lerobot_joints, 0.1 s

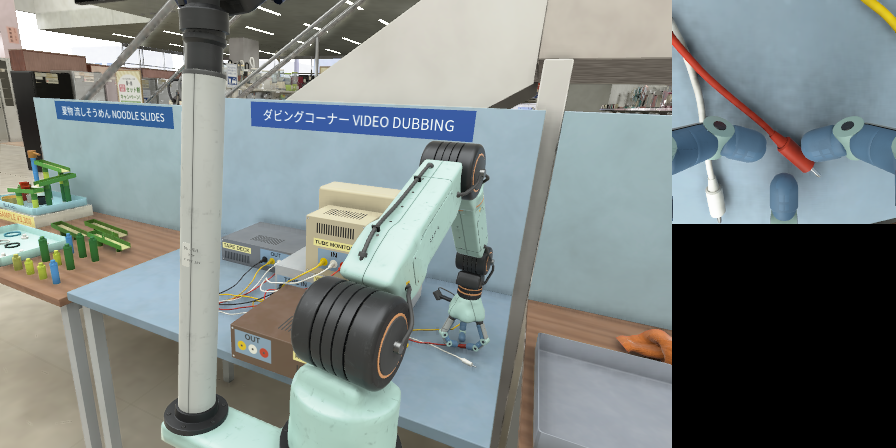R joints 9 51 84 1 38 42, 554 -89 10, 0 -1 -100, 62 -78 0, 25, tips 0 -21 133, 18 10 133, -18 10 132. Torso joints 295. Base. Camera -441 -168 622, 87 40 -29, 43 -90 4
{"j1.pos": 8.6, "j2.pos": 51.2, "j3.pos": 84.2, "j4.pos": 1.1, "j5.pos": 38.0, "j6.pos": 42.1, "grip.pos": 18, "thumb_x.pos": 0.0, "thumb_y.pos": -20.7, "thumb_z.pos": 132.7, "index_x.pos": 18.0, "index_y.pos": 10.0, "index_z.pos": 133.0, "middle_x.pos": -17.9, "middle_y.pos": 10.3, "middle_z.pos": 132.5, "t1.pos": 294.7, "forward.pos": 0.0, "left.pos": 0.0, "turn_left.pos": 0.0}

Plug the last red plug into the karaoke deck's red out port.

{"j1.pos": 8.7, "j2.pos": 52.5, "j3.pos": 83.8, "j4.pos": 1.2, "j5.pos": 37.1, "j6.pos": 42.0, "grip.pos": 18, "thumb_x.pos": 0.0, "thumb_y.pos": -20.6, "thumb_z.pos": 132.7, "index_x.pos": 18.3, "index_y.pos": 10.1, "index_z.pos": 133.1, "middle_x.pos": -18.0, "middle_y.pos": 9.9, "middle_z.pos": 132.9, "t1.pos": 294.7, "forward.pos": 0.0, "left.pos": 0.1, "turn_left.pos": 0.0}
